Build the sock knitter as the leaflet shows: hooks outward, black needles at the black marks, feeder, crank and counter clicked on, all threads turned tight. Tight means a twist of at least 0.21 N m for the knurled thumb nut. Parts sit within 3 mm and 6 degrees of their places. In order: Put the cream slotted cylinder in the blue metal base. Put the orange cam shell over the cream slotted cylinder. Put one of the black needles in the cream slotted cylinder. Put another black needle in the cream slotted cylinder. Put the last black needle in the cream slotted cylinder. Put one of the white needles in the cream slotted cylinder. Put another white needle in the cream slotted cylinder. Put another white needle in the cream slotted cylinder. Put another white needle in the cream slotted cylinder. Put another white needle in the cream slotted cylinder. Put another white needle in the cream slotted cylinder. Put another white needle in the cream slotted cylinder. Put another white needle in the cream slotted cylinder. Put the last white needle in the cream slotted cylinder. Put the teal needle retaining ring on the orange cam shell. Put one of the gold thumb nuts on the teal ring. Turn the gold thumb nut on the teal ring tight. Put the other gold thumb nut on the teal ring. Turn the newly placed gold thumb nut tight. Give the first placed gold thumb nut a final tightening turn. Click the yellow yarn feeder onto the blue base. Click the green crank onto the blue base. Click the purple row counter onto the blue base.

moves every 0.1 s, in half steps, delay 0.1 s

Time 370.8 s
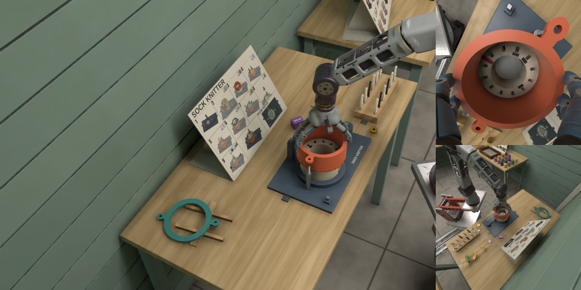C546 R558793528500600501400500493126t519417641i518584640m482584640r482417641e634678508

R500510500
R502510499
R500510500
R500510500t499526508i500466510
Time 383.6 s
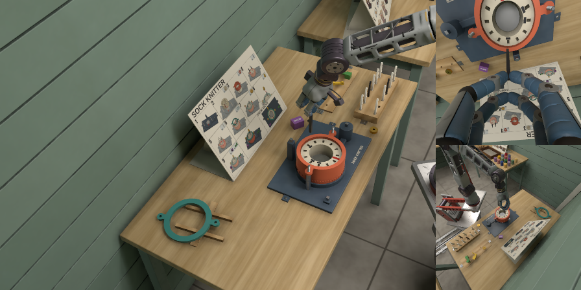C546 R547767539476594524428499431000t518493646i518509647m482504645r482495645e648675504

hold
R498526501500500503500
R495550504
R496568505500500503500
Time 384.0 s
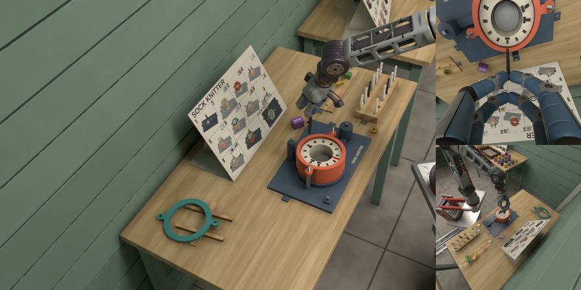C546 R547770540475594524428499431000t518493646i518509647m482504645r482495645e648675504

R500564503
R501552502
R500536500
R500528500
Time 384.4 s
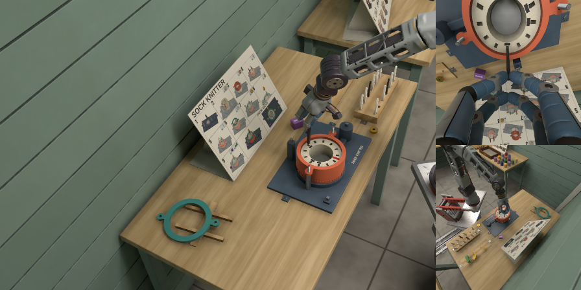C546 R546781540474594524428498431000t518493646i518509647m482504645r482495645e643676505

R500528500
R500538500
R500548500
R502546499
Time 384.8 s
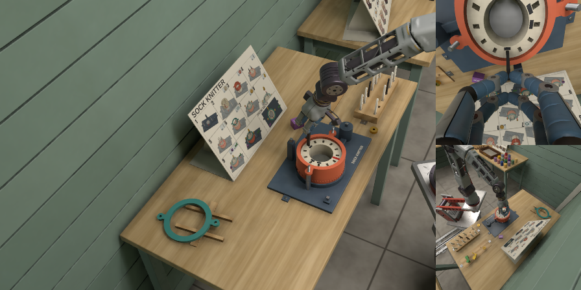C546 R546789540474594524428498431000t518493646i518509647m482504645r482495645e639677506

R500530500
R500516500
hold
hold
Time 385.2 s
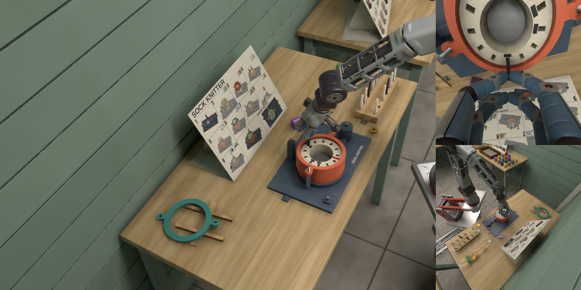C546 R546794540474594524428498431000t518493646i518509647m482504645r482495645e635678507

hold
Rt500512494i500481490m500484491r500516491
Rt500499500i500499500m500499500r500501500
Ri500501500m500501500r500499500
hold
Rt500500499m500500499r500500499
Ri500500499m500500499r500500499
Rt500495500i500504500m500504500r500496500
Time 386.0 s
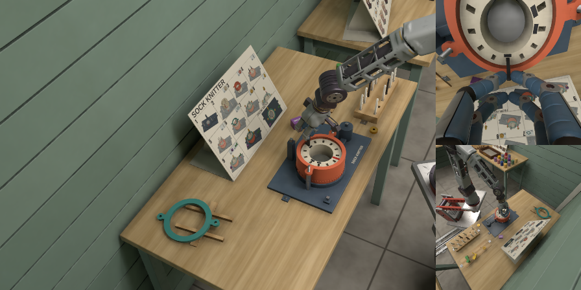C546 R546794540474594524428498431004t518491646i518511647m482507646r482492646e635678507

Rt500494500i500505499m500506500r500495500
Ri500505500m500507501r500495501
Rt500498500i500502500r500496501
R500488500
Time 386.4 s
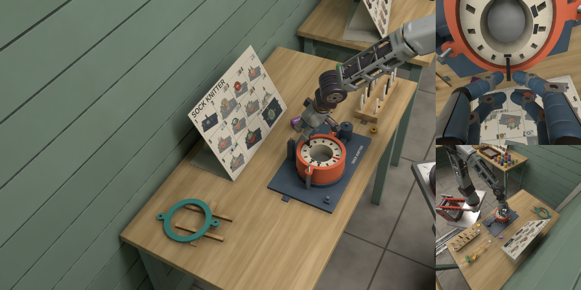C546 R546794540474594524428498431015t518485646i518515646m482512646r482488646e635678507

R500468500i500499500
R511460512500502500500
R530470533499504498500
R554484557499514498500
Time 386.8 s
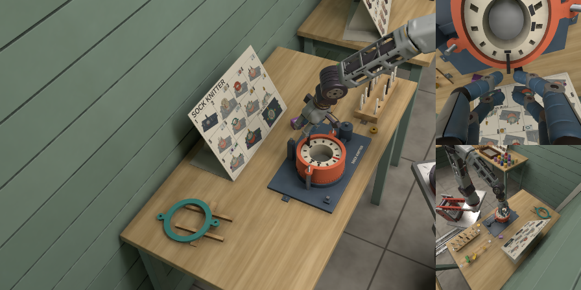C546 R547789541474594524427498431014t518485646i518515646m482514646r482486646e639677506

R574496577498528497500
R586502590496542495500
R587506594497552492500
R589508593500558493500
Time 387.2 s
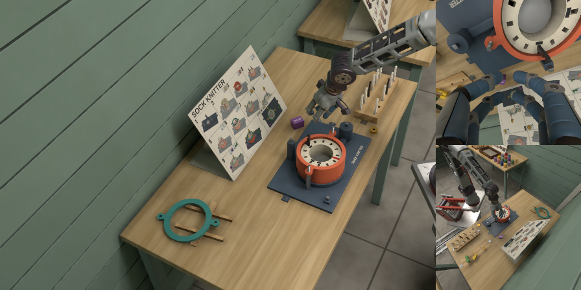C546 R561787555480595526416498445014t518485646i518515646m482514646r482486646e645676508

R589510593502560493500
R590510595504560495500
R588512596506562495500
R588512596509562496500
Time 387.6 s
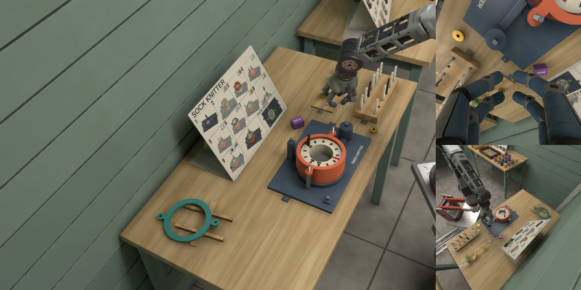C546 R579789575496595530402501482014t518485646i518515646m482514646r482486646e646676512

R589514593512560496500
R589516593513558497500
R587518594516558498500
R586520593516552498500
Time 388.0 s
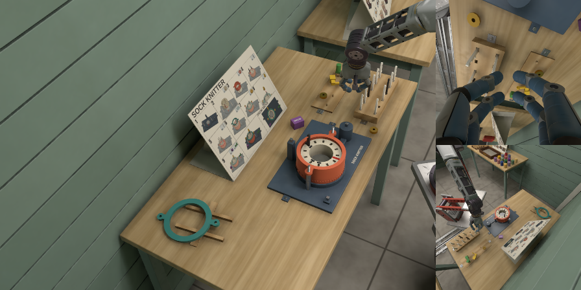C546 R597792594511593535403502524014t518485646i518515646m482514646r482486646e645677519

R584522590513540497500
R570528575510526497500
R547534552
R525540529504504499500
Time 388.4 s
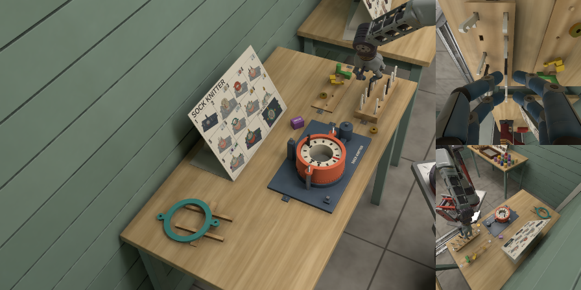C546 R614796612523590537414500551014t518485646i518515646m482514646r482486646e643680529

R511540512
R502532503
R499516498
hold
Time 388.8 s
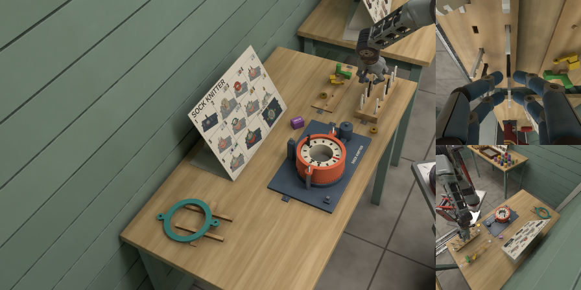C546 R618804615524589538415500553014t518485646i518515646m482514646r482486646e641682535

hold
R500500500
Rt500501500i500499500m500499500r500501500
Rt500504500i500495500m500496500r500504500
hold
Rt500504500i500495500m500496500r500504500
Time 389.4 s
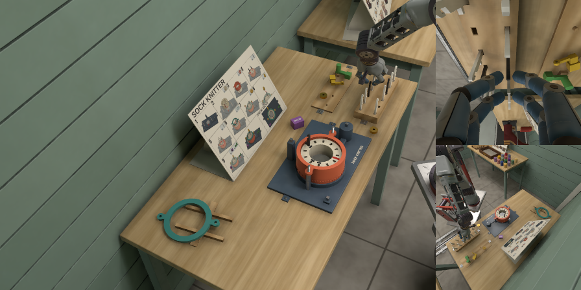C546 R617805615523589539415500552012t518486646i518514646m482513646r482487646e640682535

Rt500504500i500495500m500496500r500504500
Rt500504500i500495500m500496500r500504500
Rt500499500i500500499m500496500r500504500
Rt500501500i500498499m500498500r500502500
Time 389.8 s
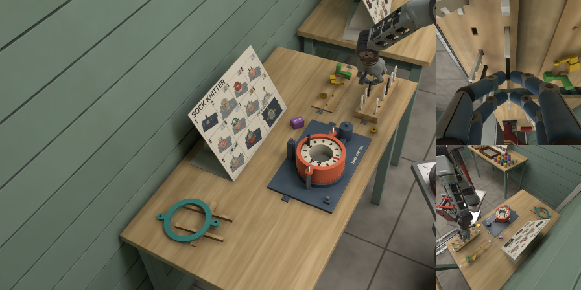C546 R617804615523589539415500552003t518490647i518510647m482508646r482492646e640682535

Rt500510495i500485493m500488494r500512494
Rt500520490i500473486m500476486r500524486
R500496500t500525485i500466478m500468478r500532478
R500478500m500470480r500530480
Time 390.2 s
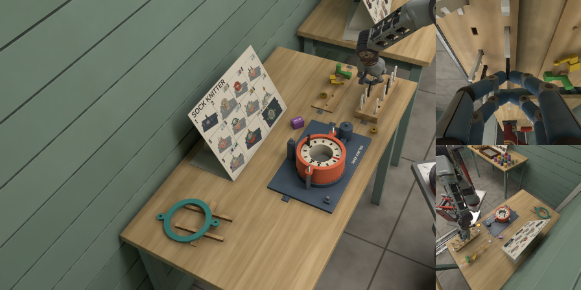C546 R618805615523589539415500552000t518491646i518508646m482505645r482495645e641682535

R500452500t500523487i500467479
R498426497500504503500
R493408490499510506500
R482396473497526512500
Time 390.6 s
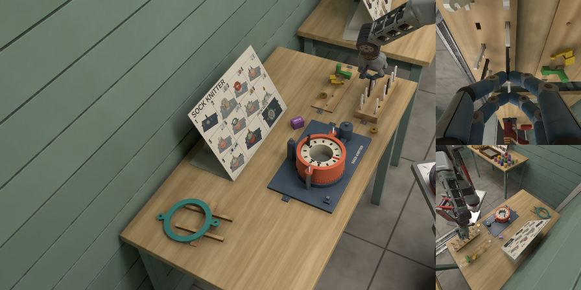C546 R617796615523589539415499553000t518492646i518508646m482505645r482495645e644680530

R470392455496542521500
R459404436495562529500
R450422425493576533500
R444442417488584534500
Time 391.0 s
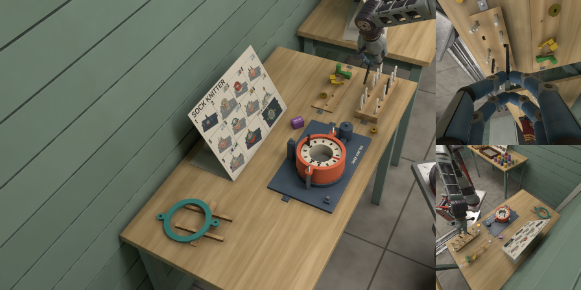C546 R612775606520593531433490574000t518492646i518508646m482505645r482495645e650676518

R442454411486588531500
R440466408485590527500
R440474408484590522500
R438482406482590516500
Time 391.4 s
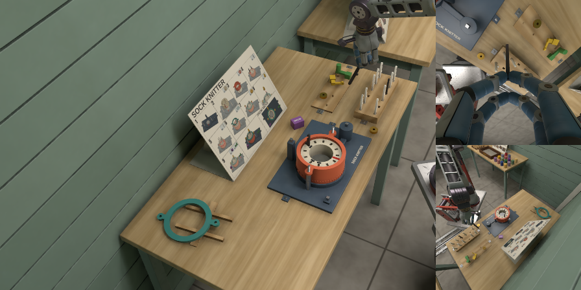C546 R600765588512598513489488599000t518492646i518508646m482505645r482495645e653675512

R437486405480590513500
R437492405477592510500
R439496403475592507500
R437500405474592502500
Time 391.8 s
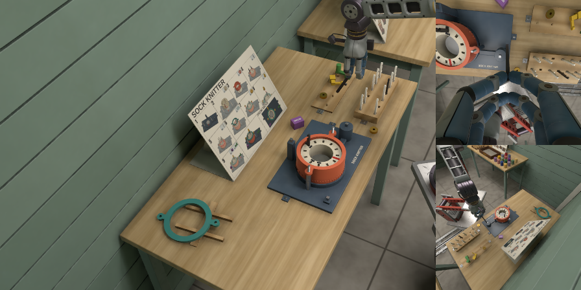C546 R588761568504600495550502587000t518492646i518508646m482505645r482495645e653675510

R439504403473590498500
R437506405471588492500
R437510405469588489500
R435512401466586485500
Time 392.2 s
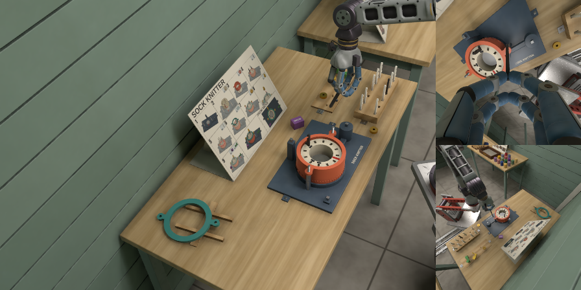C546 R575761548496597477591513540000t518492646i518508646m482505645r482495645e651675509

R435514399468582484500
R434518397472566483500
R436520400477548487500
R447518417487528493500
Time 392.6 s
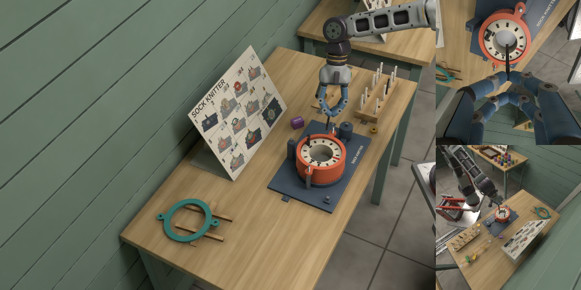C546 R562763527489591461599505485000t518492646i518508646m482505645r482495645e647675509

R464514442493514498500
R481508469497506500500
hold
R499502498
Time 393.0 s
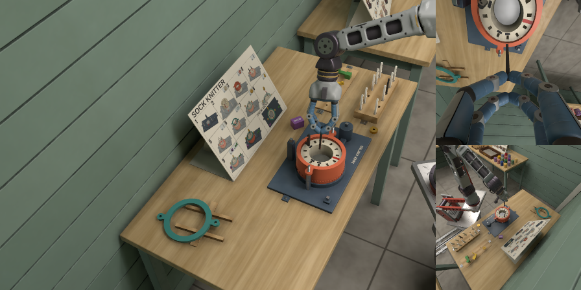C546 R554766514487589457596500472000t518492646i518508646m482505645r482495645e644676508

hold
hold
hold
R498524494497500500500
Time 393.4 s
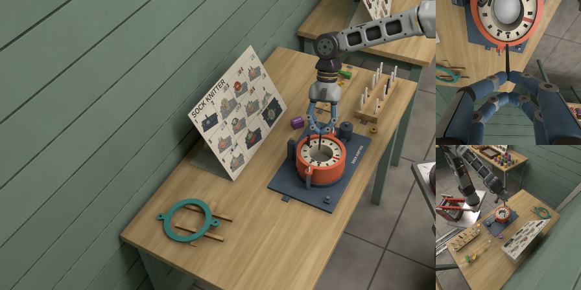C546 R554766514487589456596500472000t518492646i518508646m482505645r482495645e643676508

R496550488496500498500
R497568490
R500566493
R500552497
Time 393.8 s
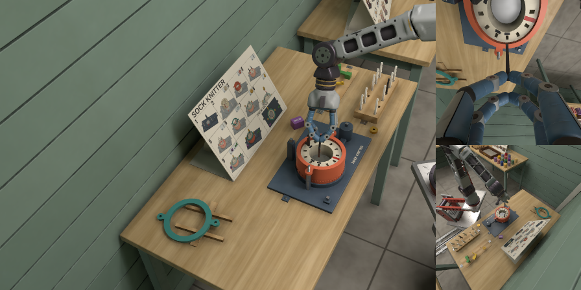C546 R553776512488588455596499472000t518492646i518508646m482505645r482495645e638677510

R500536500500500500500
R500528500
R500530500
R500538500
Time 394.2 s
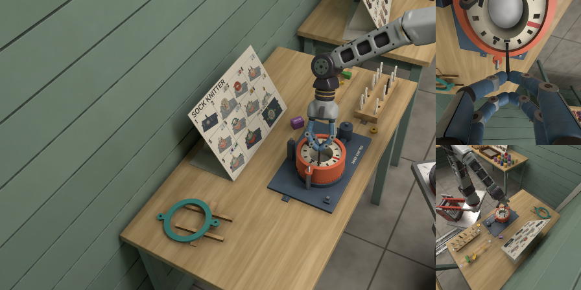C546 R553783512488588454596499472000t518492646i518508646m482505645r482495645e635678511

R500548500
R500544500
R500532500
R500516500
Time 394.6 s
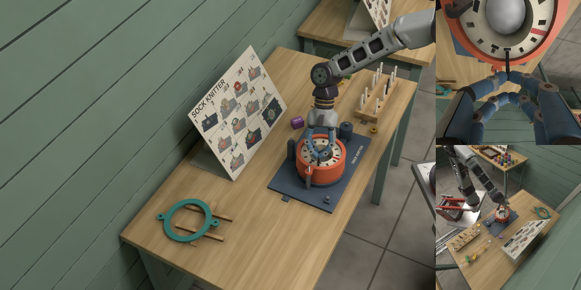C546 R553792512488588454596499472000t518492646i518508646m482505645r482495645e631680513

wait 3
Rt500512494i500482491m500484491r500516491
Rt500501500i500499500m500499500r500501500
Rt500499500i500501500m500501500r500499500
hold
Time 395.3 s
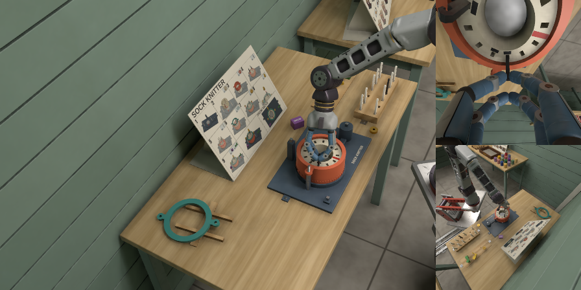C546 R553794512488588455596499472004t518490646i518510647m482507646r482493646e630680513

Rt500499499i500500499m500500499r500500499
Ri500500499m500500499r500500499
Rt500496500i500503500m500503500r500497500
Rt500496500i500504500
Rt500497500i500503500
Rt500499500i500502500m500504500r500496500
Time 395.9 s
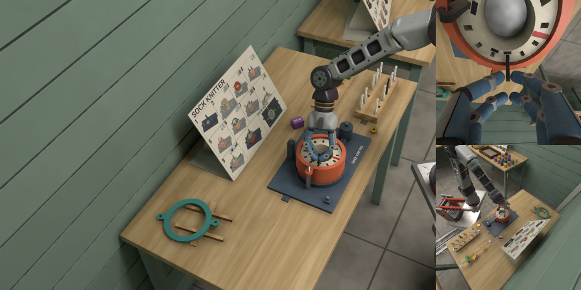C546 R553794512488588455596499472009t518487646i518512646m482509645r482491645e630680513

R501488502m500504501r500496501
R501468502t500500501r500496501
R512460516
R533472540m500502501
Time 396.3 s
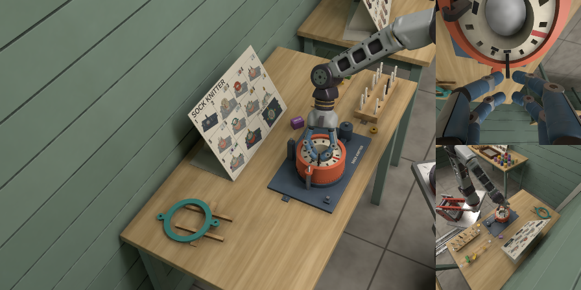C546 R553791512488588455596499472012t518486646i518514646m482513646r482487646e632679513

R556486570500502500500i500501500m500501500
R573496593500504500500m500501500
R584500604500506500500
R588504609502508499500r500499500
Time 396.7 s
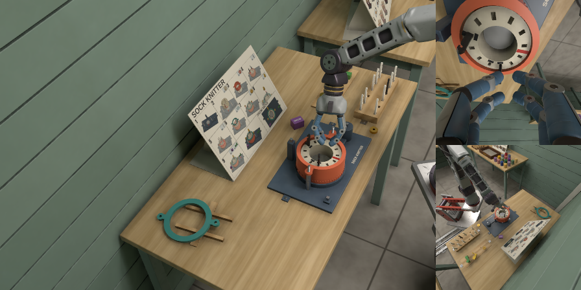C546 R565787528486588455595499470013t518486647i518514646m482514646r482486646e640677516

R588506609502510499500
R588510609502510499500
R588510609502510499500
R588512609503510498500
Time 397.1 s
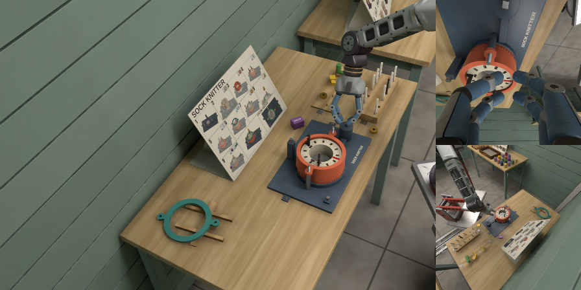C546 R581788547483588456593500464013t518486647i518515646m482514647r482485646e645677520

R588512609503510498500
R587512610503510498500
R585512608502510499500
R587514610502510499500
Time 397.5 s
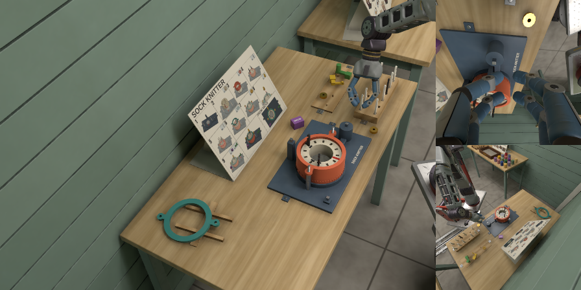C546 R598790569480589458590500457013t518486647i518515646m482514647r482485646e648679529

R588516609502510499500
R588518609502510499500
R585518608502508499500
R584520607502506499500
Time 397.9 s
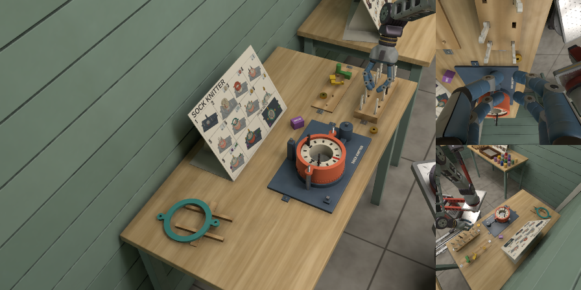C546 R618793594477589460586500450013t518486647i518515646m482514647r482485646e653685546

R571526589502504499500
R551536564
R528542537
R511542517
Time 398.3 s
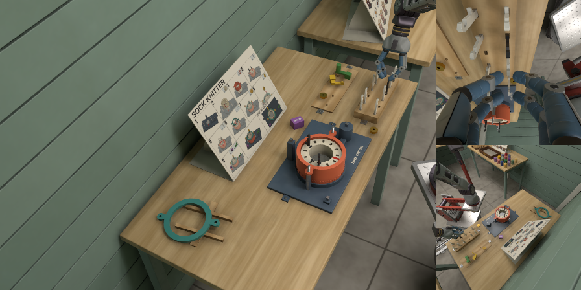C546 R630798609476589461585500448013t518486647i518515646m482514647r482485646e656690556

R502532503
R500518500
hold
hold
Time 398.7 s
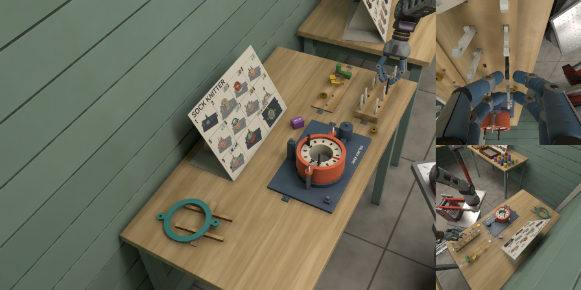C546 R632805611476589461585500448013t518486647i518515646m482514647r482485646e656693560

hold
Rt500504500i500498500m500497500r500503500
Rt500505500i500496500m500495500r500504500
Rt500505500r500504500
Rt500505500i500496500m500495500r500505500
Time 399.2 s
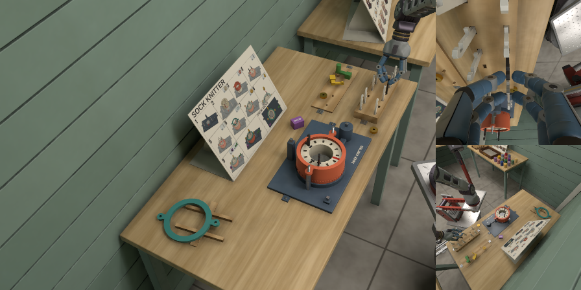C546 R632805611477589461585500448007t518490647i518512646m482512647r482488646e656693560

Rt500505500i500496500m500495500r500505500
Rt500501500i500501500m500495500r500505500
Rm500496500r500505500
Rt500507497i500491497m500493497r500507497
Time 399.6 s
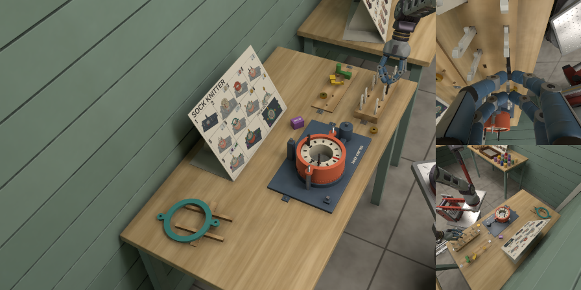C546 R632805611477589461585500448004t518492647i518512647m482507647r482492647e656693560

Rt500516492i500477490m500481489r500519489
Rt500524486i500467481m500470479r500530480
R500486500t500524485i500466479m500468478r500531479
R500464500i500466479
R498436497
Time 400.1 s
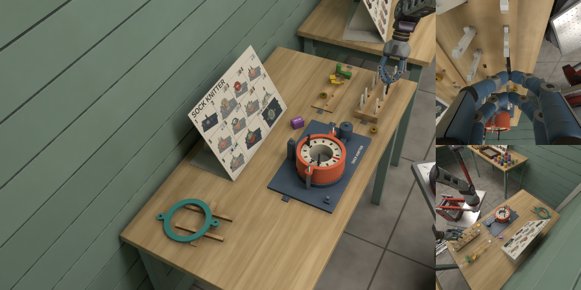C546 R632803611477589461585500448000t518495646i518510646m482505645r482495645e657692559

R492412493503496500500t500523486
R480398480508484504500
R462392461515468506500
R444400440523450507500
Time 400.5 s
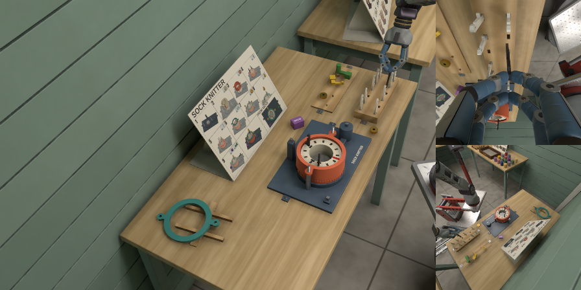C546 R630788610477590463587502452000t518495646i518510646m482504645r482495645e657687550

R432414424532432509500
R422432414533420507500
R417448407532414506500
R413462406530412503500
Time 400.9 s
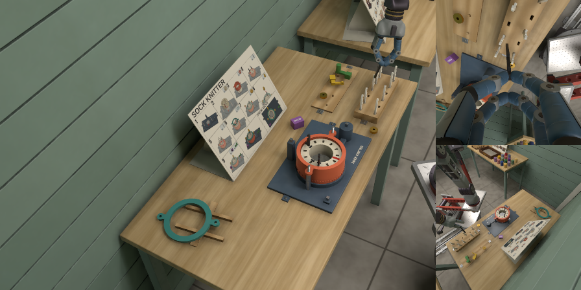C546 R615769593488596476599513503000t518495646i518510646m482504645r482495645e654676522

R412470404527410499500
R410478402525408496500
R410482402521408491500
R410488402519410488500
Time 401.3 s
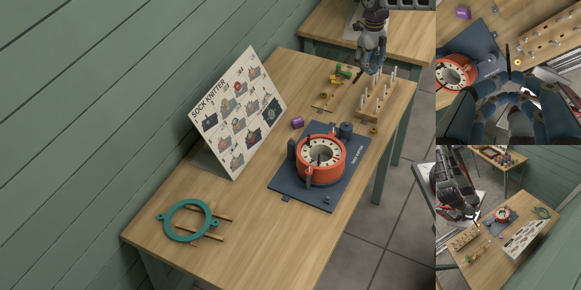C546 R600763576499599490582506557000t518495646i518510646m482504645r482495645e655674511

R408494402513410485500
R409498401511410482500
R409502401509410478500
R410502402507410472500
